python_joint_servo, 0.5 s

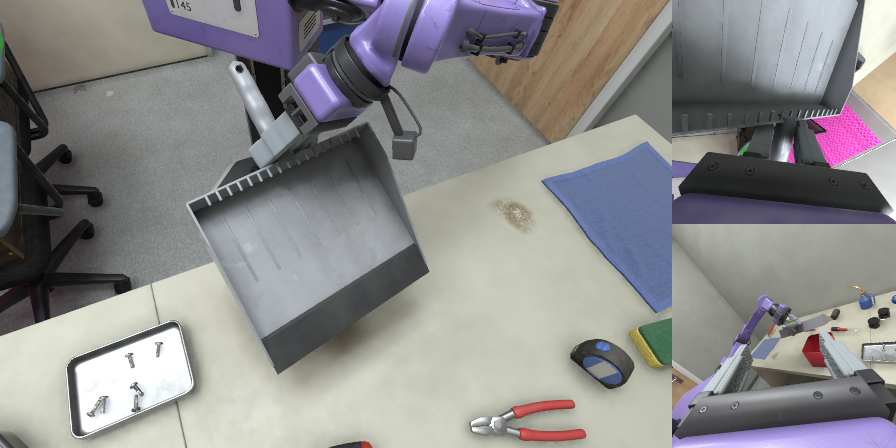R joints 87 73 122 127 139 42 -27, 401 -73 450, 17 98 -7, 92 -18 -36, 94. L joints -45 92 -111 113 97 89 71, 465 298 301, 34 -58 -74, 83 -19 53, 30. Torso joints 643. Camera 745 466 648, -52 -15 -84, -35 93 5
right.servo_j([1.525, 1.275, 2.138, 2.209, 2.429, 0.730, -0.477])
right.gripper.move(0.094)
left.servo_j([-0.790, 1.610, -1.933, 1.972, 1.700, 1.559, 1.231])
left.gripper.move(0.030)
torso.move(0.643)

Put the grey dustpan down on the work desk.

right.servo_j([1.524, 1.276, 2.138, 2.210, 2.430, 0.730, -0.477])
left.servo_j([-0.809, 1.230, -1.872, 2.049, 1.371, 1.858, 0.674])
left.gripper.move(0.000)
